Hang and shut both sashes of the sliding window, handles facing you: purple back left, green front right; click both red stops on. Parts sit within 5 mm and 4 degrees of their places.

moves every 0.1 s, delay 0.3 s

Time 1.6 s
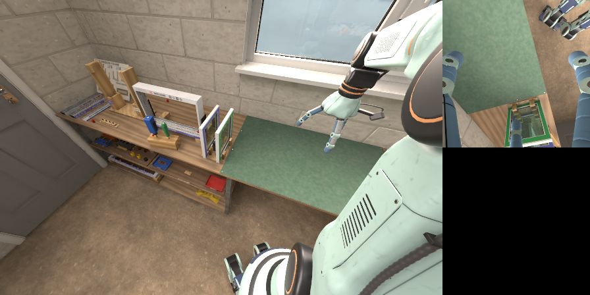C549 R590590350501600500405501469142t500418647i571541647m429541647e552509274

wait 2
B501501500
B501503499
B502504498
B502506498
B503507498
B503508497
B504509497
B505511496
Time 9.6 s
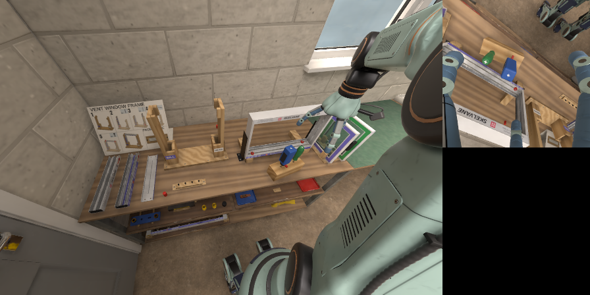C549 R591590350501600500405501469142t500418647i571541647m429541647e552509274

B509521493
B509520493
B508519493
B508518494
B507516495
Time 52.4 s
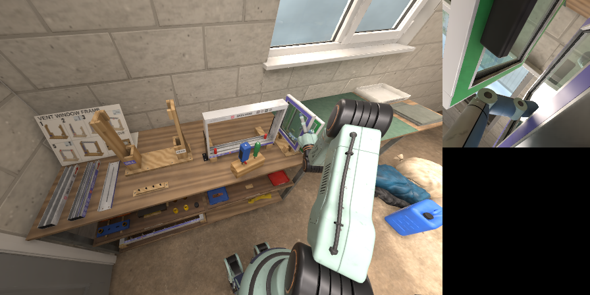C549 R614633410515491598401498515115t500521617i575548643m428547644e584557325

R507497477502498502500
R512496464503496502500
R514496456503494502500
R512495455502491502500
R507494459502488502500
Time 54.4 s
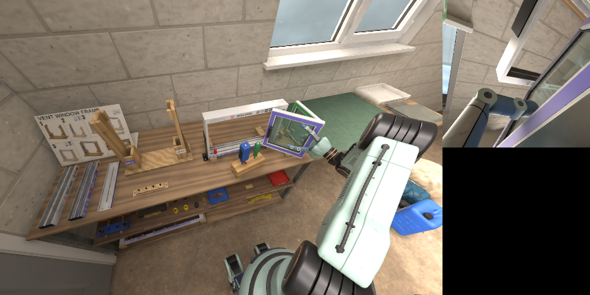C549 R600628392435487575425495434115t500521617i576548643m428547644e604563316

R500498500
hold
hold
R491499503500497502500
R482499506500492502500
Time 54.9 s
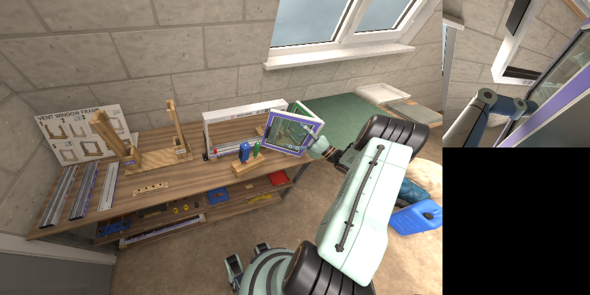C549 R598628393432487572428495431115t500521617i576548643m428547644e603564317

R471499511501487502500
R463498514501483502500
R459498515501482501500
R458498513501483501500
R455499511500483502500
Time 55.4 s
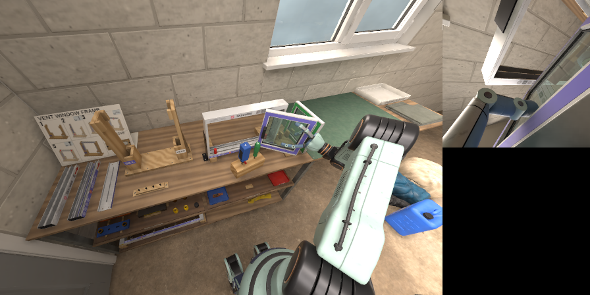C549 R591628395424486563436495423115t500521617i576548643m428547644e601567320

R453499509500484502500
R453500506500487501500
R453500504500488501500
R455500503499489501500
R458502502498491501500
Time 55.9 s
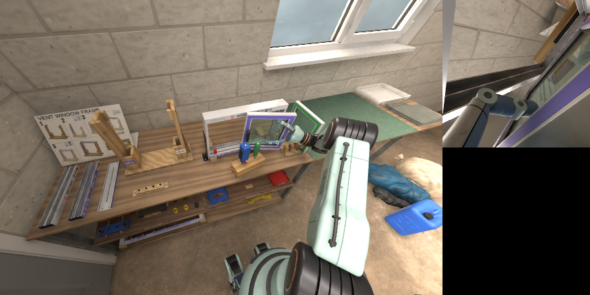C549 R566628401408484535465496406115t500521617i576548643m428547644e591575329

R461503502498492501500
R464505502498493501500
R473512502498495500500
R482519501497497500500
R491522502497499500500
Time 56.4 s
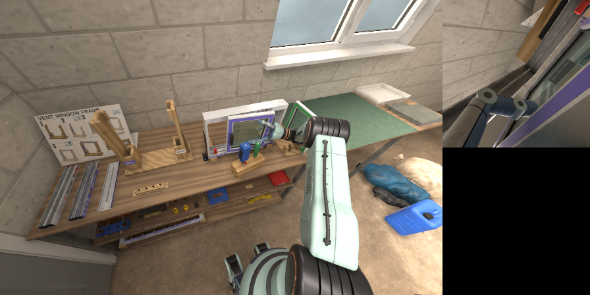C549 R542629402403485516484496401115t500521617i576548643m428547644e578578335

R496520503496500500500
R498513506493500500500
R498505509491500499500
R497500512489500497500
R496499513487500497500
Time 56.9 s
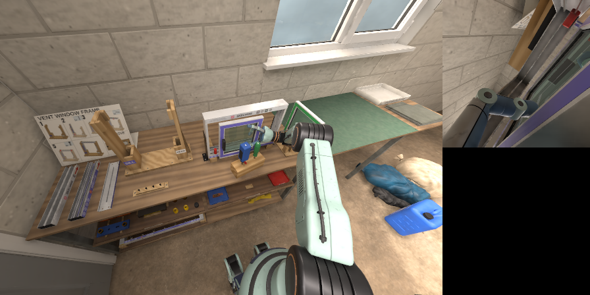C549 R533639403402486511490492401115t500521617i576548643m428547644e574587338

R497499508491501499500
hold
R500498500
hold
R500498500498500500500
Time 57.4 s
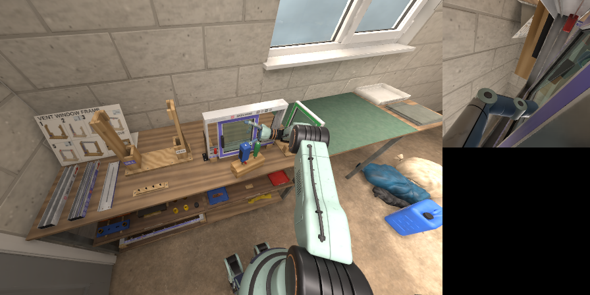C549 R531642409401493513489476404115t500521617i576548643m428547644e573589338

R500498502497499499500
R501497503496499498500
R500498503496500498500
R499497503
R499495502
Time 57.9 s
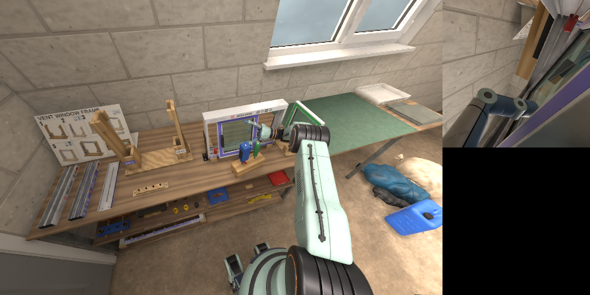C549 R531641410401495513489474404115t500521617i576548643m428547644e573588338

R500492501
R500490501501501501500
R500489503503503501500
R500487504504505501500
R501487505505507501500
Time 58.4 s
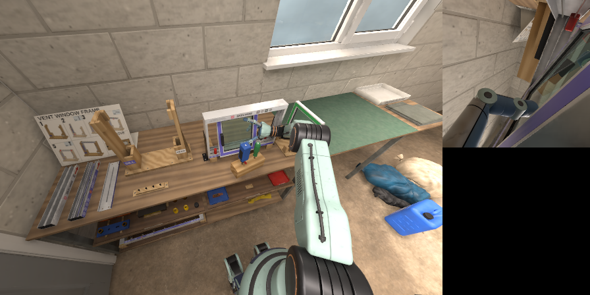C549 R531640411401498513488472405115t500521617i576548643m428547644e573586338

R501490506507508502500
R500494507508509503500
R500496508508509503500
R500496507507508503500
R500496506506508503500
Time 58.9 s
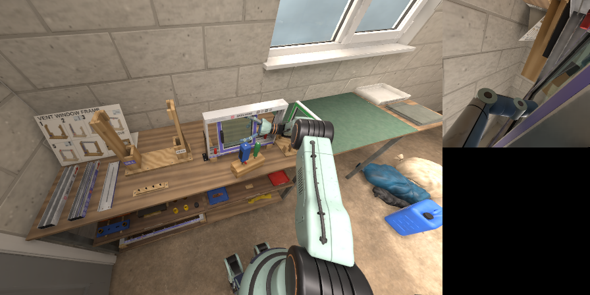C549 R531635414402496519482481404117t500521617i576553641m428546645e572582338

R498496504505507503500
R493496501504505503500
R486497499502503502500
R481498497501502501500
R478498495500501501500
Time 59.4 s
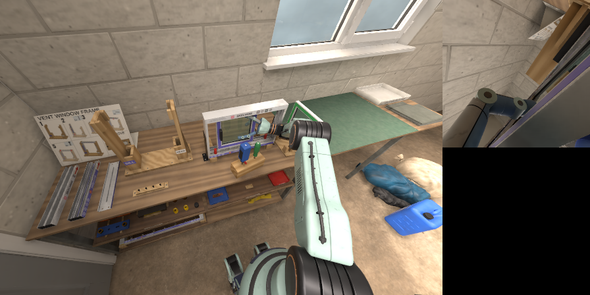C549 R530633418404489525475494403118t500521618i576554640m428548644e571584338

R478499495498501500500
R481500496497500500500
R487502497
R492505499498502500500
R495506500
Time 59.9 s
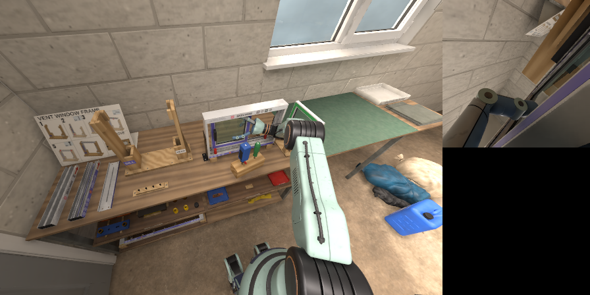C549 R521633416403487521479496402118t500521617i576554641m427548644e566583339

R496505500499502500500
R494503499499501500500
R492501498498500500500
R493501498
hold
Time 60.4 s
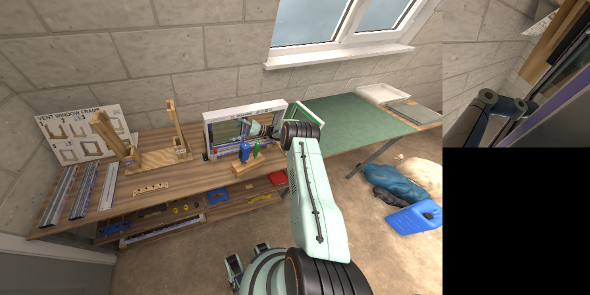C549 R517635415402487518483495402118t500522616i575553641m427548644e564586340

hold
hold
R498497500
R498494500
R498493501500502500500
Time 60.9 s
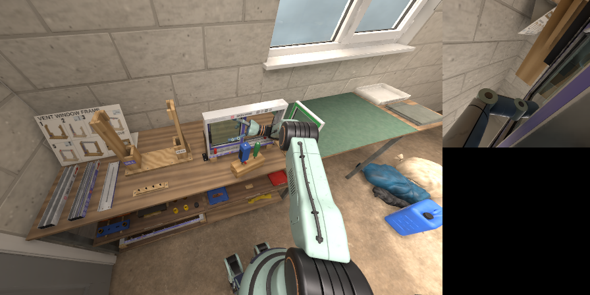C549 R515636414402488516485494401117t500522616i575551642m427548644e563586340

R498495501501503501500
R498499501500503501500
R498502500
R498504500
R498505500
